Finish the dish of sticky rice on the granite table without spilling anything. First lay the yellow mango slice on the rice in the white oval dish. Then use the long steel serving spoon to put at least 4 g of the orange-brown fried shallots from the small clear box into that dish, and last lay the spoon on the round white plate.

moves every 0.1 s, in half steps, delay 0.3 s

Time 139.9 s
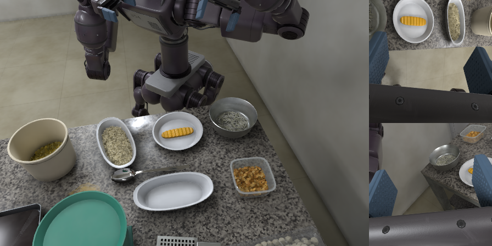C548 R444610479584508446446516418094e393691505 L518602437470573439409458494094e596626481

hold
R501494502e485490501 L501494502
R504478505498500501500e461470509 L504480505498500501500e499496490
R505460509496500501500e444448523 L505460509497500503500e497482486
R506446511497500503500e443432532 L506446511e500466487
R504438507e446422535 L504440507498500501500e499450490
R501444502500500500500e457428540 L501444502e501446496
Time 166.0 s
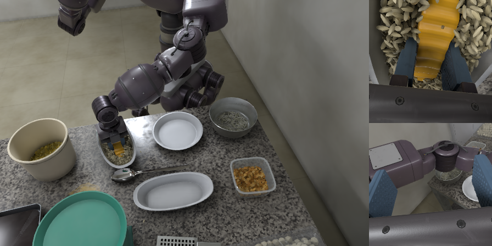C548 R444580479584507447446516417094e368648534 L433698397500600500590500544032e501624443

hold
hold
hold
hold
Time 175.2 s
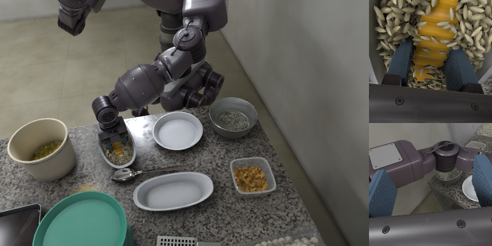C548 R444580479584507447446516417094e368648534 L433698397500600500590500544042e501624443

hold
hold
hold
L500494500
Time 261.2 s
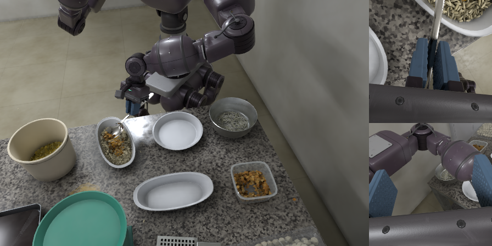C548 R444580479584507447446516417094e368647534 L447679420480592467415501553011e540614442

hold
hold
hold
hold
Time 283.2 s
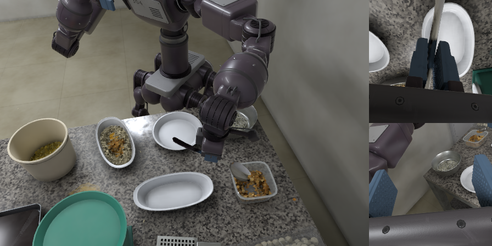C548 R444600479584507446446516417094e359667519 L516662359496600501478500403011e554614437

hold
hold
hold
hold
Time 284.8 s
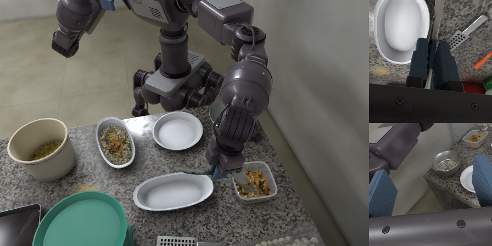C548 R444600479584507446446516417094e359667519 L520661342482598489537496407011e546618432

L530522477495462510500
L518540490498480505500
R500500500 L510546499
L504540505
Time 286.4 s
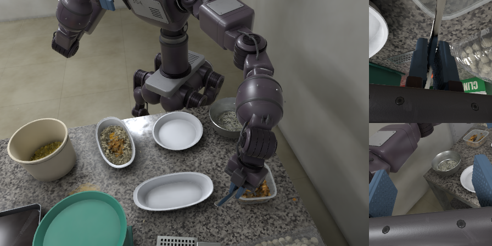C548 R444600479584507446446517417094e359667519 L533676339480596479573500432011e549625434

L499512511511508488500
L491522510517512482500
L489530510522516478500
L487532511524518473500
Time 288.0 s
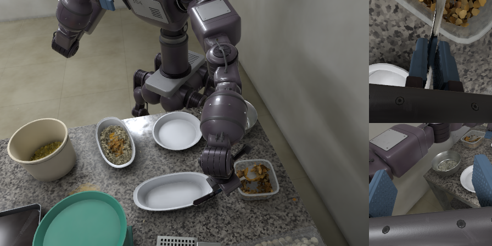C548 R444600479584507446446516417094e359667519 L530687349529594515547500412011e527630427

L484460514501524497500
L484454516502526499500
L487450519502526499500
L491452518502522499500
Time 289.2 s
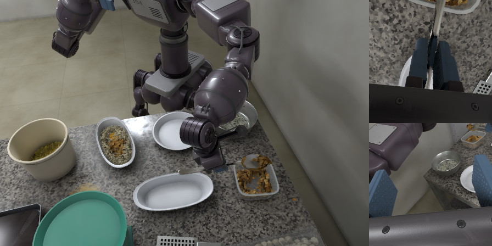C548 R444600479584507446446517417094e359667519 L523671356539592505512500401011e542617431

hold
hold
hold
hold
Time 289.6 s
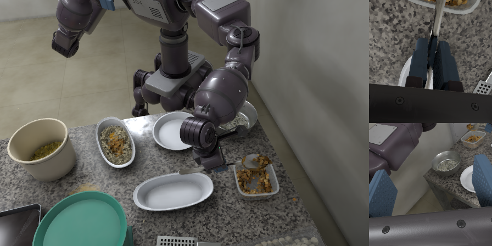C548 R444600479584507446446516417094e359667519 L523671356539592505513500401011e542617431

hold
hold
hold
hold
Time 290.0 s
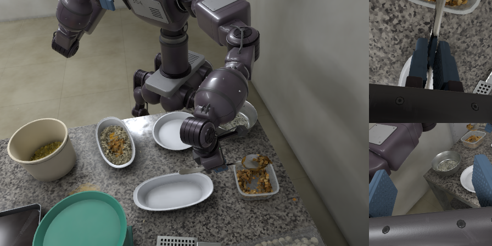C548 R444600479584507446446516417094e359667519 L523671356539592505513500401011e542617431

hold
hold
hold
hold
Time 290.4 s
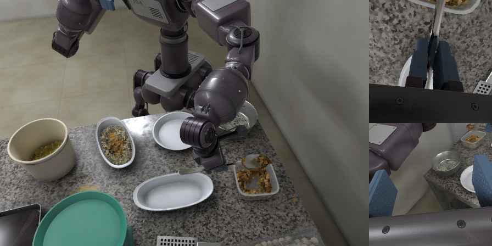C548 R444600479584507446446516417094e359667519 L523671356539592505513500401011e542617431

hold
hold
hold
hold
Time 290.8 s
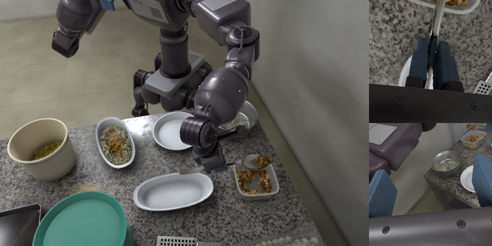C548 R444600479584507446446516417094e359667519 L523671356539592505513500401011e542617431

hold
hold
hold
hold
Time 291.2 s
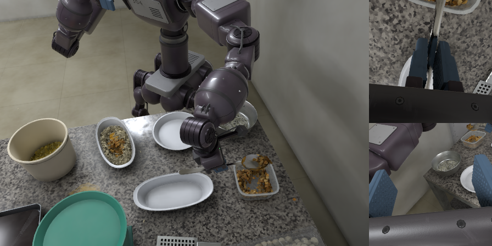C548 R444600479584507446446516417094e359667519 L523671356539592505513500401011e542617431

hold
hold
hold
hold
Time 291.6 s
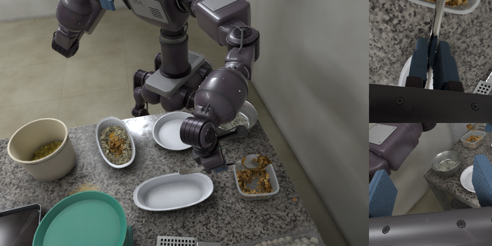C548 R444600479584507446446516417094e359667519 L523671356539592505513500401011e542617431

hold
hold
hold
hold
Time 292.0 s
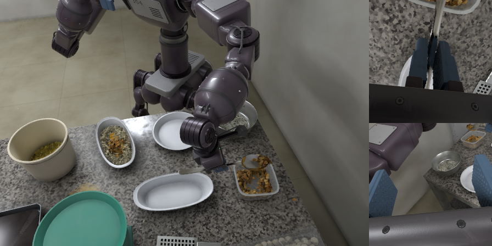C548 R444600479584507446446516417094e359667519 L523671356539592505513500401011e542617431

hold
hold
hold
hold
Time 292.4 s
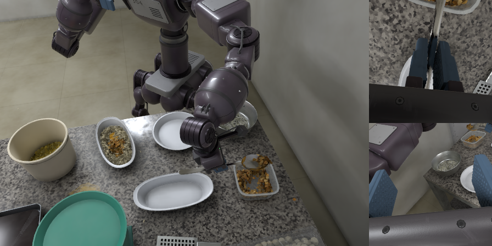C548 R444600479584507446446516417094e359667519 L523671356539592505513500401011e542617431

hold
hold
hold
hold
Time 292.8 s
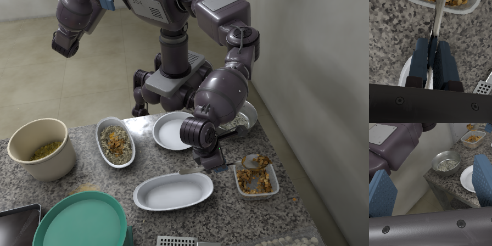C548 R444600479584507446446516417094e359667519 L523671356539592505513500401011e542617431

hold
hold
hold
hold
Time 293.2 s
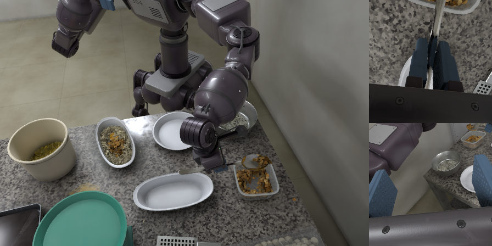C548 R444600479584507446446516417094e359667519 L523671356539592505513500401011e542617431

hold
hold
L485498511500508500500
L470498525500514500500
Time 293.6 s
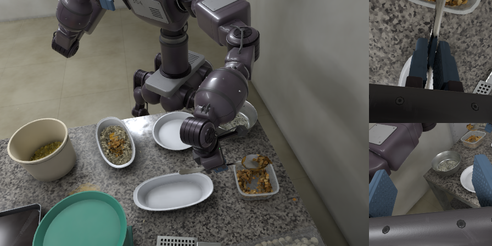C548 R444600479584507446446516417094e359667519 L523671356539592505513500401011e542617431

L461498534500520500500
L458498538500522500500
L448500547502528499500
L441498556502534499500
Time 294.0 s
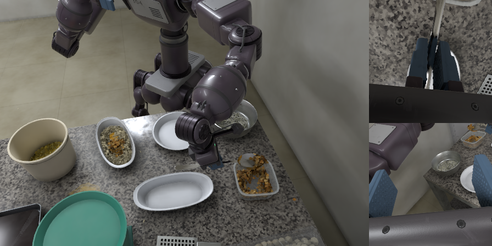C548 R444600479584507446446516417094e359667519 L520671359540592503506500400011e544617432

L437498562500538500500
L439498563500538500500e516482509
L440498565502538499500
L441496562502540499500
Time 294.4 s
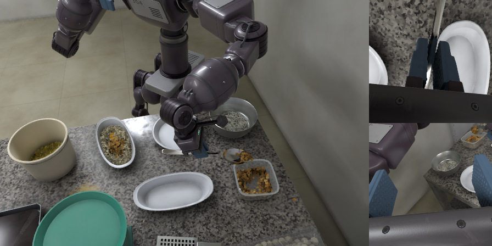C548 R444600479584507446446517417094e359667519 L509670369540592494485500401011e548614434

L445498561501540502500
L449498560501540502500
L452498559500540500500
L454496556500540500500
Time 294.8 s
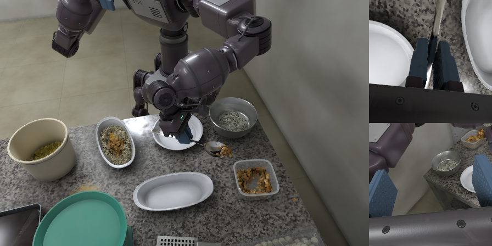C548 R444600479584507446446516417094e359667520 L497670382537592484458501409011e551612435

L455498555502540499500
L459498554502540499500
L462498551500540500500
L464498548500540500500
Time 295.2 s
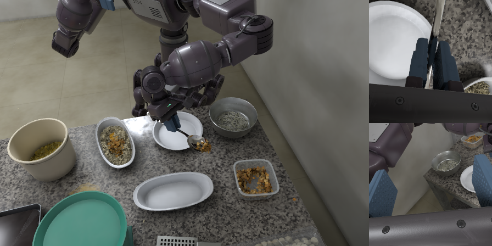C548 R444600479584507446446516417094e359667520 L487670394530592474434500425011e552611436

L466498543500540500500e500492500
L465498541501540502500
L469496538501540502500
L470498536500540500500
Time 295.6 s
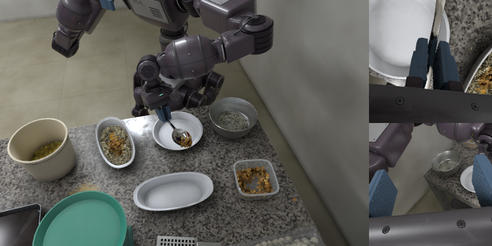C548 R444600479584507446446516417094e359667520 L479669404522592467415501447011e552611436

L473498532500540500500
L474498530500540500500
L475498525500540500500
L474500522500540500500
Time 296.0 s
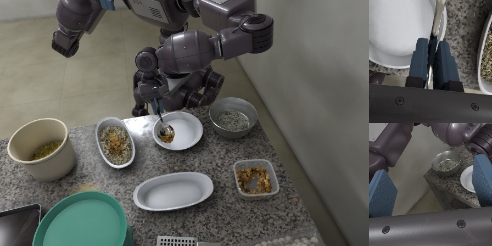C548 R444600479584507446446516417094e359667519 L473669412511592462404501473011e552610436

L472502518500542500500
L473502513500540500500
L474506511500540500500e497496499
L473510507500540500500
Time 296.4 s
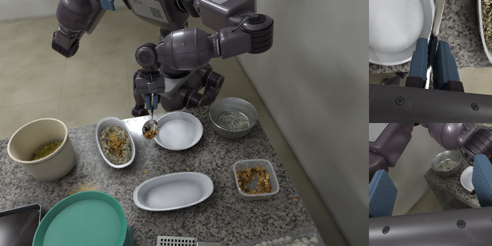C548 R444600479584507446446516417094e359667519 L467669417500592461400501501011e552610436

L472514503501540502500
L471518501501540502500
L470522498500540500500
L469526496498540501500
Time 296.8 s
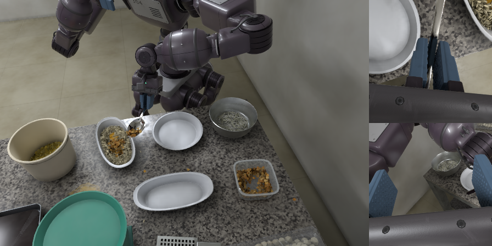C548 R444600479584507446446516417094e359667519 L462670419489592463405501530011e551610435

L470526493498536501500
L474524492500532500500
L478516493500524500500
L484512495501516502500
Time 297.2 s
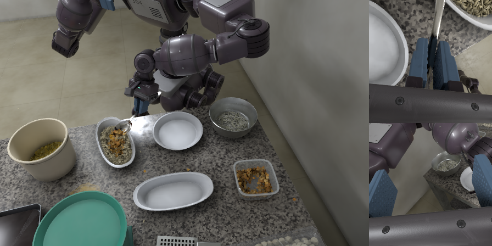C548 R444600479584507446446516417094e359667519 L455675418479592467417500555011e549613434

hold
hold
hold
hold
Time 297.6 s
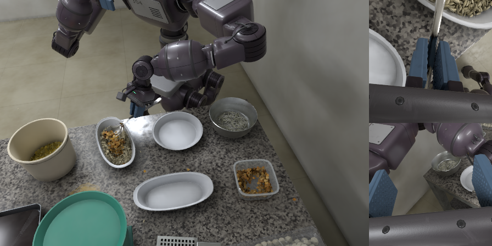C548 R444600479584507446446516417094e359667519 L451679417474592472426500568011e547616433

hold
L500500500500502500500
hold
hold
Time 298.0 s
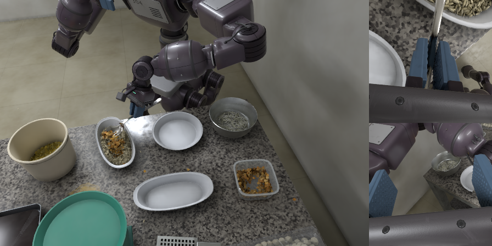C548 R444600479584507446446516417094e359667519 L451679417474592471426500568011e547616433

hold
hold
hold
hold
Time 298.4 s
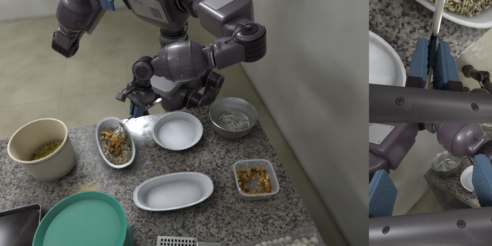C548 R444600479584507446446516417094e359667519 L451679417474592472427500568011e547616433

hold
hold
hold
hold
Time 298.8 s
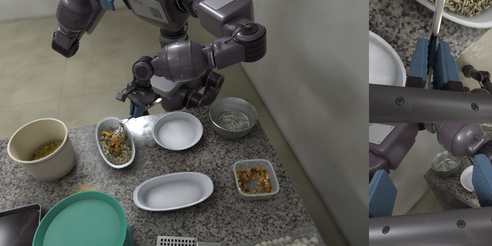C548 R444600479584507446446516417094e359667519 L451679417474592472427500568011e547616433

hold
hold
hold
hold
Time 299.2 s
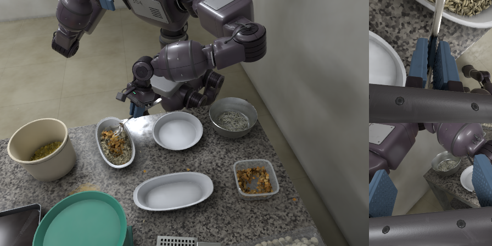C548 R444600479584507446446516417094e359667519 L451679417474592472427500568011e547616433

hold
hold
hold
hold
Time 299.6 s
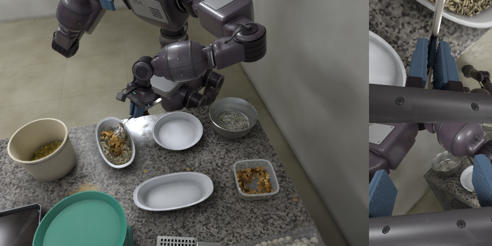C548 R444600479584507446446516417094e359667519 L451679417474592472427500568011e547616433

hold
hold
hold
hold
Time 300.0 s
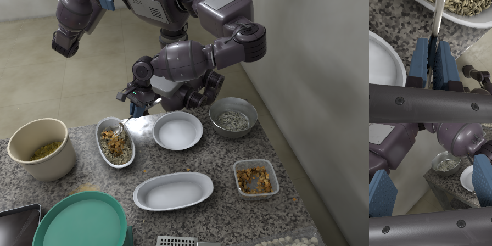C548 R444600479584507446446516417094e359667519 L451679417474592472427500568011e547616433

hold
hold
hold
hold
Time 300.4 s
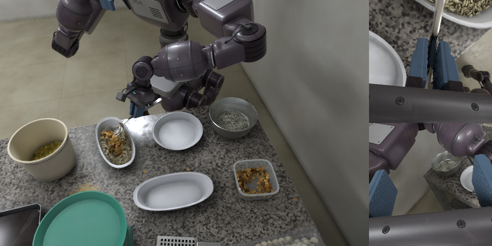C548 R444600479584507446446516417094e359667519 L451679417474592472427500568011e547616433

hold
hold
hold
hold
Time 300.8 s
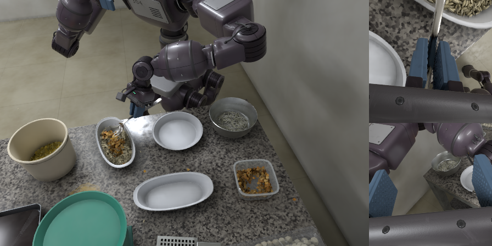C548 R444600479584507446446516417094e359667519 L451679417474592472427500568011e547616433

hold
hold
hold
hold
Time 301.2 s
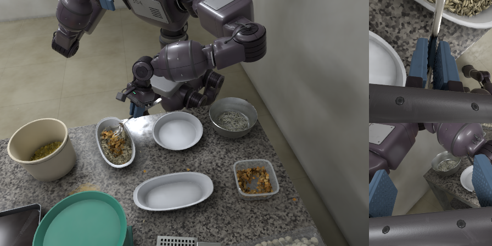C548 R444600479584507446446516417094e359667519 L451679417474592472427500568011e547616433

hold
hold
hold
hold
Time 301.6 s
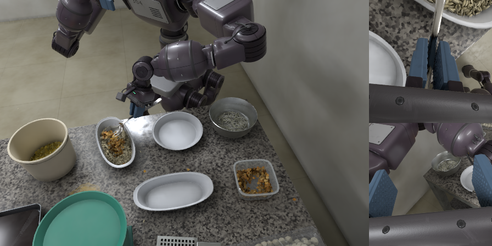C548 R444600479584507446446516417094e359667519 L451679417474592472427500568011e547616433

hold
hold
hold
hold
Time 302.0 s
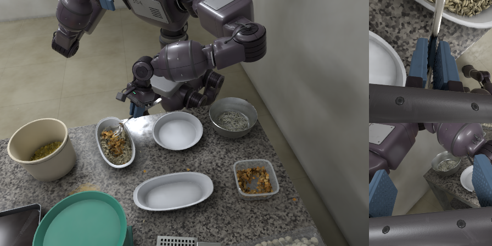C548 R444600479584507446446516417094e359667519 L451679417474592472427500568011e547616433

hold
hold
hold
hold
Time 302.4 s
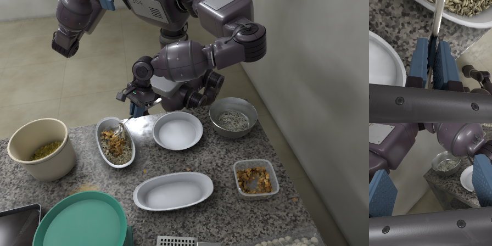C548 R444600479584507446446516417094e359667519 L451679417474592472427500568011e547616433

hold
hold
hold
hold
